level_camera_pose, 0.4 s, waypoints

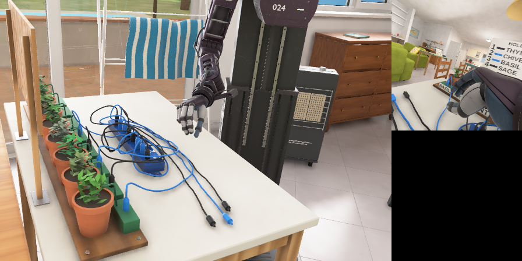R 29 401 905, 1 76 -65, -63 -50 -60, 18, tips 12 24 104, 20 55 105, 6 55 106, -8 34 55, -18 33 50. Base. Camera 536, 4 40 92, 100 -9 0
R507600476501576435437450440018t500500500i500500500m500500500r500500500l500500500 B500500500

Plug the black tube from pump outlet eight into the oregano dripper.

R514604459499594465416480449018t500500499i500500501
